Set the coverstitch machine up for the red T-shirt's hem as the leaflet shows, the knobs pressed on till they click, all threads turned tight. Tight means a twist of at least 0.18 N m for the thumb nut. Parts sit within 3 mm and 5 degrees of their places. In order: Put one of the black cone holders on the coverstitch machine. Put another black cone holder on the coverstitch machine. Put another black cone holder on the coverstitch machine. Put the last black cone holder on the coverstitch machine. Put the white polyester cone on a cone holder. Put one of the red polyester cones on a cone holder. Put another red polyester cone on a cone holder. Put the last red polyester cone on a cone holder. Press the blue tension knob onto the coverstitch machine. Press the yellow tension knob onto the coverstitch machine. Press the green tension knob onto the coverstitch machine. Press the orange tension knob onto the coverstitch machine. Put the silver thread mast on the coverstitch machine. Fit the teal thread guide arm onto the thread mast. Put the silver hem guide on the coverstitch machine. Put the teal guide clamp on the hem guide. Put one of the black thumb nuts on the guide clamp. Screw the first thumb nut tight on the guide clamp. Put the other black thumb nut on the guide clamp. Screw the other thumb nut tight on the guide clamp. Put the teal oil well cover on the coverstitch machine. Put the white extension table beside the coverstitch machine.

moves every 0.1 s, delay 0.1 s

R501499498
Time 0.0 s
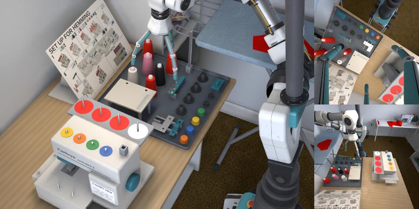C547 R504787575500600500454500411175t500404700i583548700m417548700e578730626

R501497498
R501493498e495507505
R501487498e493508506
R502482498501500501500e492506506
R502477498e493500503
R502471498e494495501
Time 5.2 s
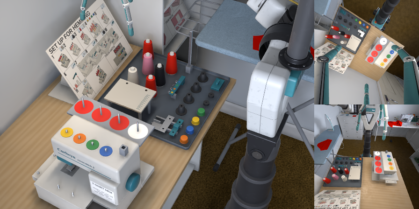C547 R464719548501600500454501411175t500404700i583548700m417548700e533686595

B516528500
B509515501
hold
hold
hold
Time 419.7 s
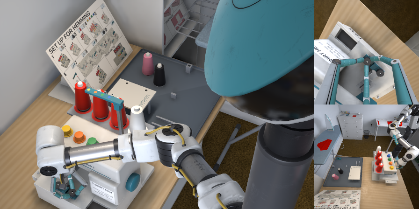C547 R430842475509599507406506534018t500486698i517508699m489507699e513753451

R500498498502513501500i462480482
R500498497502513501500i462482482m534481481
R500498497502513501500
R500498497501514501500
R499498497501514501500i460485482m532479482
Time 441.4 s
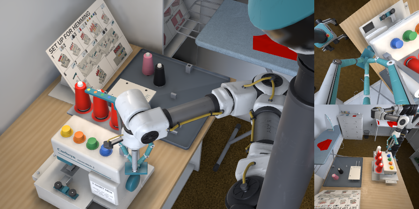C547 R477796464500599513512487598004t500485699i505503698m496503699e566734476

R441520471502518503500
R448538481502517503500
R458552491502517503500t499514495m513486492
R468562500502516503500
R477568505502515503500
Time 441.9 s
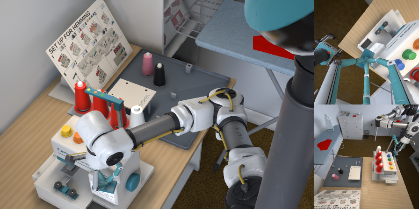C547 R458808458501599515533485593004t500485699i506503698m496503699e543748474

R484568510503514503500t499514496m512486493e494527490
R489565511503512503500
R493554510502509503500
R497541507
R499525503
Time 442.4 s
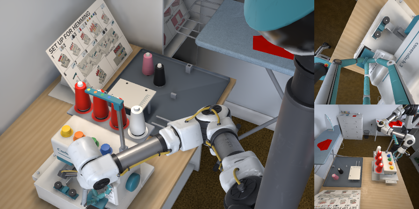C547 R452835462501598518550484585004t500485699i506503698m496502699e541758470

hold
hold
hold
hold
hold
Rt499514495i493493496
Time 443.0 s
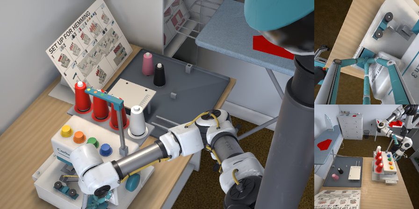C547 R452838463500598518550485585004t500485699i506503698m496502699e541759469

hold
hold
R501499500499501500500
R501499502498503501500
R501502502
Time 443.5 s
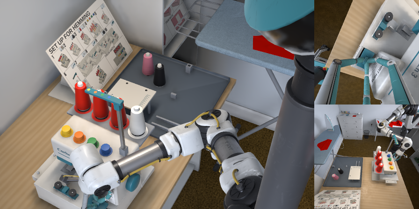C547 R452838463500599517551485585004t500485699i506503698m497502699e541759469

R500505501
R500505499
hold
R501500495
R502500493
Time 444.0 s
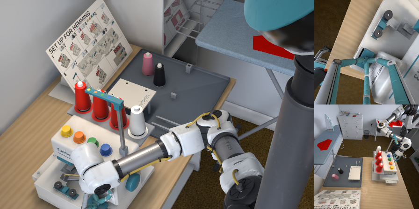C547 R452840463499599516553487584004t500485699i506503698m497502699e542760469

R502500493
R501500495
R500502498499501498500
R499504499498501497500
R498506501497501495500
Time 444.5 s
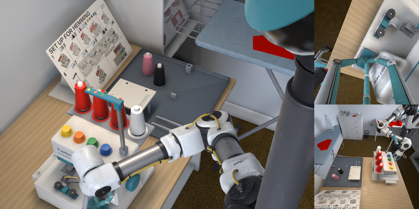C547 R452841462501599515553487584004t500485699i506503698m497502699e541760469

R497506502496501494500
R498505503497501495500
R499504503
R500502502
hold
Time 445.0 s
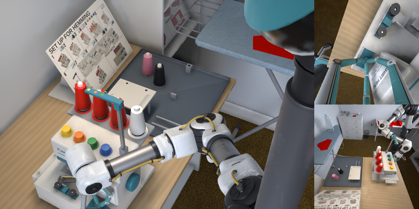C547 R452844463507599511553487584004t500484699i506502698m496502699e537761468

hold
Rt499511497i495495498m509489495
Rt500504499i498498499m503496498
Rt500499500i501500500m499500500
R499497500t500499500i501500500m499500500
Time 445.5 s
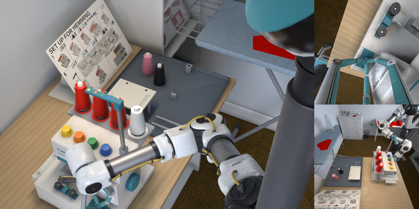C547 R452844463507599511553487584008t500483699i506503698m494503699e537761468

R500489500t500498500i502501500m499500500
R500478498500500500500t500498500i503501500m499501500
R503464495499496500500t500497500i504502500m497502500e503484508
R506454490498491499500e505479510
R515448481498485499500t500499500i505503501m493504500e512476512
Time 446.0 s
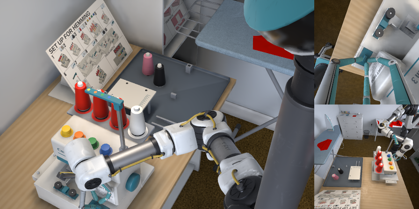C547 R452835462506599511550487585015t500479699i510505698m492505699e538758470

R523446474497480499500t500501500i505503501m493504500
R533449475497477499500t500503500i504503501
R541453482496476498500
R546461494496476498500
R550468504496476498500m499500500
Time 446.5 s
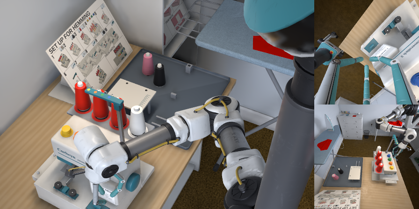C547 R466815455504600508519491598022t500482699i515508699m485509699e549747474

R551475513496476499500
R552480518496476499500
R552483523496476500500
R552486526497475500500
R552488528497475500500
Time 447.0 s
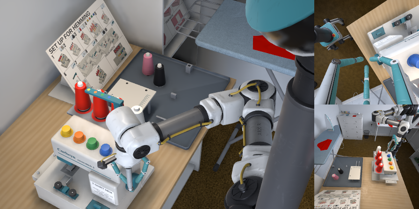C547 R487808463502600505486496599023t500482699i515508699m484509699e573733475

R553490530497475500500
R554491532497476500500
R556492534497476500500
R557493534498477501500
R555495533498480501500
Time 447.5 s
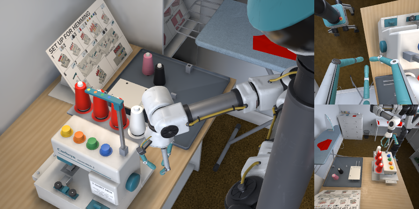C547 R507805475501600501457499590023t500482699i515508699m484509699e596715467

R544500527499486501500e532471478
R532503519e520484485
R517504510
hold
hold
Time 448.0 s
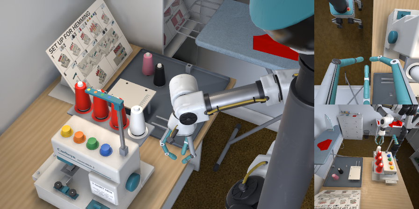C547 R519806483500600500446500584023t500482699i515508699m484509699e605707461

hold
R500499499
hold
B501499500
B504493500
B509484500
B514473500
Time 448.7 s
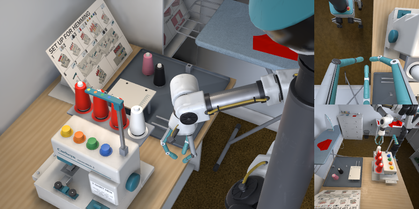C547 R519805485500600501446499584023t500482699i515508699m484509699e605708464

B519464501
B523457501
B526451500
B528446500
B531443501
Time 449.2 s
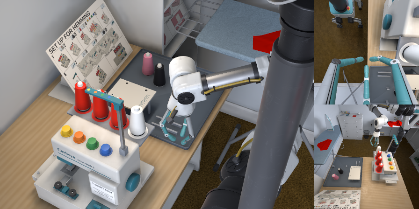C547 R519806511500600500446500584023t500482699i515508699m484509699e605707489

B533440501
B534438500
B534437500
B533439501
B532441501
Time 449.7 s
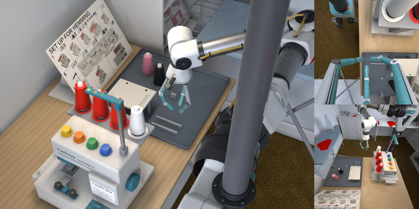C547 R518806548500600500446500584023t500482699i515508699m484509699e604708525

B529445501
B527450500
B523456500
B520463500
B515471501
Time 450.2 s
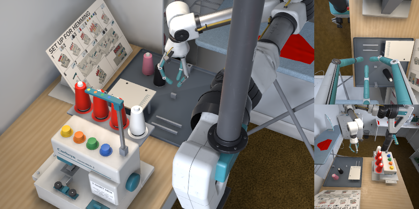C547 R518806574500600500446500584023t500482699i515508699m484509699e604708554

B511480500
B506489500
hold
hold
hold
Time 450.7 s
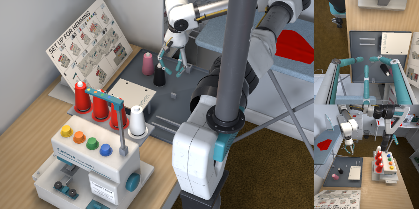C547 R518806582500600500446500584023t500482699i515508699m484509699e604708560

hold
hold
hold
hold
hold
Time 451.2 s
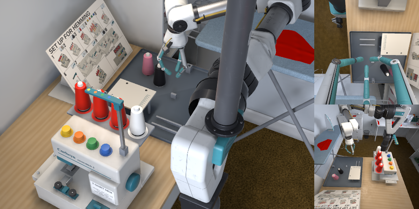C547 R518806582500600500446500584023t500482699i515508699m484509699e604708560

hold
hold
R493499500500501500500
R484501502500504500500t500497500i504502500m497502500
R470507506500512500500t500491500i508505500m493505500
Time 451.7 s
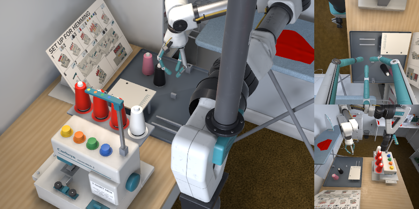C547 R516806582500600500447500585025t500481699i516509699m483509699e602709561

R458514509500522500500t500486500i512507500m488507500
R448520511500531500500t500486500i512507500m488507500
R444524511500538500500
R442526511501542500500
R443526512501543500500
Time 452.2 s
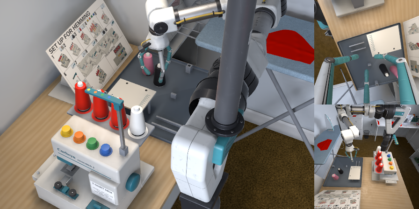C547 R497814587500600499485501599059t500464699i531518699m469518700e585724570

R444528511501543500500
R446530511501542501500
R453536508501538501500
R462540505501531501500e462530501
R476538502501521500500e473523499
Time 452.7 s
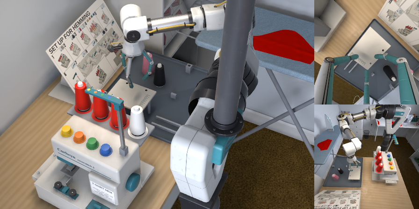C547 R475829592500600499542500591059t500464699i531518699m469518700e565740574

R488531500e484514499
R496519499
hold
hold
hold
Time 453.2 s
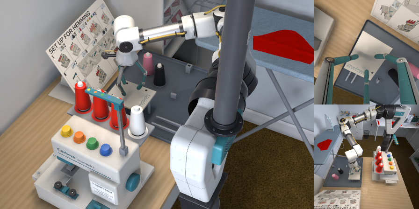C547 R473836592501600500547500588059t500464699i531518699m469518700e561743574

hold
Rt500499500i501501500m499501500
Rt500486502i512507502m488507502
Rt500457500i537522500m463521499
Rt500432490i559534490m441534489
Rt500434482i559534481m441534481
Rt500459484i538522483m462522483
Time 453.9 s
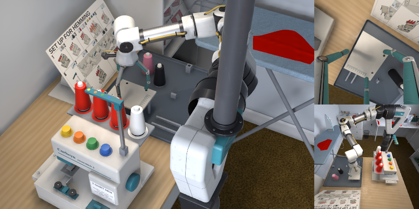C547 R473836592500600500547500588175t500402695i581547695m419547695e561743574

hold
hold
Rm498501499
R500500499t500504501i497498501m503498501
R500505499t500506502i495497502m505497502
R501511498500500501500t500502500i499500500m501500500
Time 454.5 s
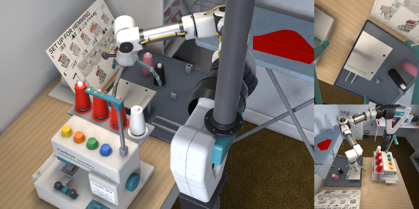C547 R473836592500600500547500588175t500380684i605561683m396560684e561743574

R501520498t500505502i493496504m506496504
R502525497t500503502i497498503m503498503
R501525497t500508506i493495507m508495507
R501520498t500511508i491495508m509495508
R501513498t500512508i489494509m510495508
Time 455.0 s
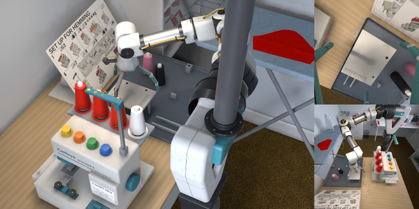C547 R473846591500600500547500588175t500391692i596555691m405555691e560747573

Rt500511507i489494508m510494507
Rt500511505i489494506m510494506
Rt500511503i499500500m499501499
Rt500510501
Rt500512500
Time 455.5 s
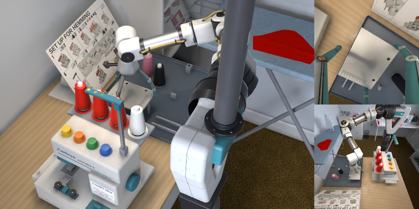C547 R473847591500600500547500588175t500410700i590551696m408552695e560748573

Rt500512500
Rt500512500
Rt500512500
Rt500512500
Rt500512500
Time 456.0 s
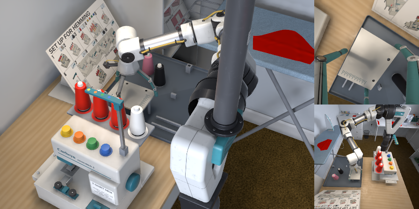C547 R473847591500600500547500588174t500429700i590552695m408552694e560747573

Rt500501500i496498502m504498502
Rt500504501i486492506m513492506
Rt500509501i477487508m522488508
R500499499t500515500i475487508m525488508
Rt500515500i476489507
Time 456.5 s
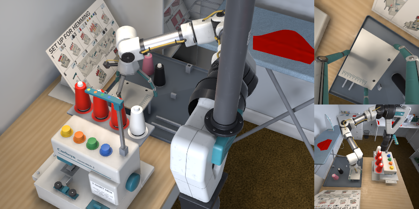C547 R473847591500600500547500588166t500435700i588548697m410550695e560747573

hold
hold
R500489499i475489507
R499479498500498500500
R490467495500488500500
R479462490500476500500
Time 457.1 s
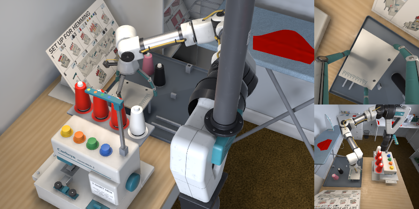C547 R473843592500600500545500589165t500436700i588549697m410550695e560746573

R467461486500464500500
R460466483500456500500
R458470482500452500500
R458475481500451500500e462500500
R458478482500450500500i476490507m524490507
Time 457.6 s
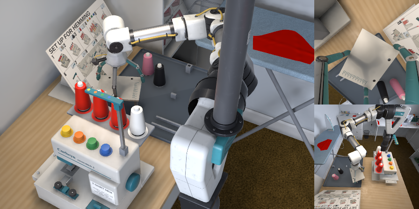C547 R460831586500600500496500600165t500436700i588549697m410550695e549746573

R458481482500450500500
R459483482501450500500
R460485482501450500500
R461486482501450500500
R462487482500450500500
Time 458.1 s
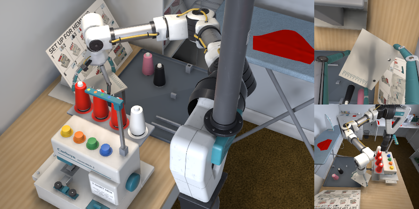C547 R443825580500600500433500574165t500436700i588549697m410550695e533746572

R462489482500450500500e463496492
R463491482500450500500i475491507e464495491
R463492482501449501500e464496490
R464494481501449501500e464496489
R464496480501449500500m525490508
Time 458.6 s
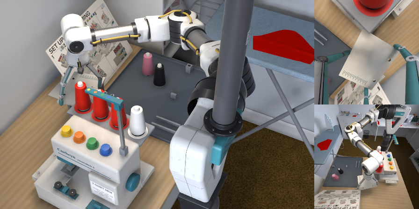C547 R428822573500600500401500514165t500437700i587550697m409550695e519745568

R465498479501450500500
R466501477500450500500
R468503475500450500500
R470505473500450500500
R470505471501450501500t500512500i476490507m526491508
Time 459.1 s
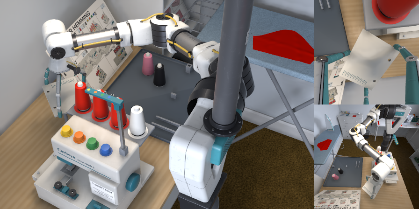C547 R414823565500600500415500447165t500437700i587550697m409550695e505745562

R472506469501449501500e470498483
R473506468501449501500
R475506466501449500500
R475506464500450500500
R476506463500450500500
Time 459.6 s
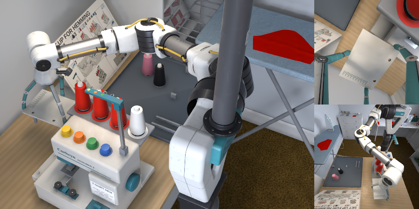C547 R402826553500600500469500405165t500437700i588550697m410551695e494744555

R476507461500450500500
R476508460500450500500
R476509459501450500500
R476510457500450500500e470500470
R476513456500450500500e472501468
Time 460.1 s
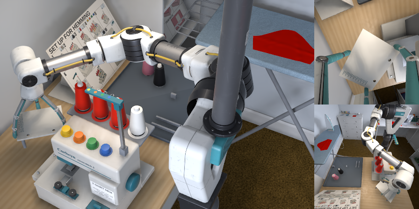C547 R391830537500600500544500410165t500437700i588550697m410551695e483745545

R477518456500451500500e472503465
R478523458501454501500i475491507
R483526467501467501500
R490526478500481501500
R496519489500492500500
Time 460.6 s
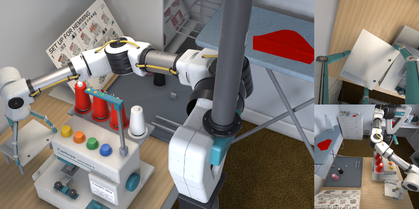C547 R383838523500600501583500445165t500437700i588550697m410551695e473748532

hold
hold
R501499499
Ri475491507m526491508
hold
hold
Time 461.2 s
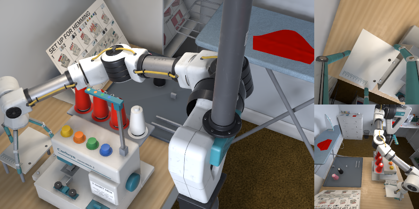C547 R382843521500600500586500448165t500437700i588550697m410552695e473749530

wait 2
R506501494
R511504490
R517507486
R518506486
R516505488
R512503491500501499500
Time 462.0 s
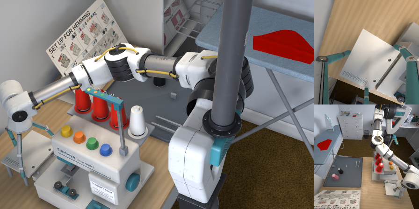C547 R388845517500600501586500448165t500437700i588550697m410552695e476752534

R508504494i475492507m526491508
R504505496
R502506498
R501505498
R501503498
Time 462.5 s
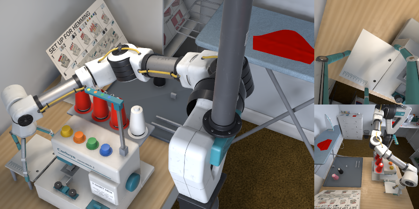C547 R389848516501600500585499448166t500438700i588551697m410552695e477753534

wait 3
R501500499t500505500i488496504m513496504
Rt500499500i500501500m500499500
Ri501500499m499500499
Rt500499500i501501499m499501499
Rt500498500i501501499m499501499
Rt500497500i502502498m498501498
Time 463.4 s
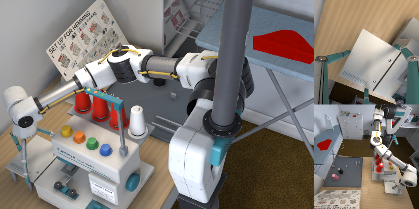C547 R390849516501600500585499448171t500435700i590552695m407553693e477754534

Rt500488500i507504494m494504494
Rt500478500i511506490m489507491
Rt500471498i515509489m487508491
Rt500469491
Rt500479491
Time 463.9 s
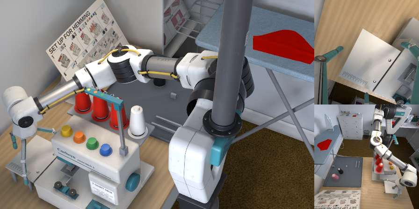C547 R390849516501600500585499448175t500400696i606561683m393561683e477754534

hold
Rt500497498
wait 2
Ri499499500
Ri498499501
Ri497498501m501499500
Ri497498502m503499501
Ri496498503m504498502
Ri496498503m503498502
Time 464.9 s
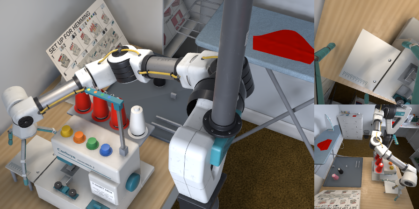C547 R390849516501600500585499448175t500389690i602559686m396560684e477754534

Ri496498503m504498502
Ri496498503m504498503
Ri497498503m504498503
Rm504498504
Ri499499501m503498503
